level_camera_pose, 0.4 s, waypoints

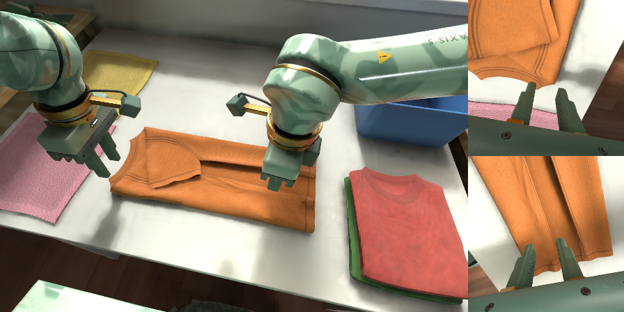R 77 367 193, 0 100 -1, 32 1 95, 31. L -236 366 218, -3 99 -11, -15 -11 -98, 29. Base. Head 12 57. Camera 447, 0 84 54, 100 0 0
R519592298500600499532501595031 L441592304497599489485489402029 B500500500 E500500

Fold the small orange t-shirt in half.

R520592298500600499530501595031 L442591305497599489483489402029 B500499500
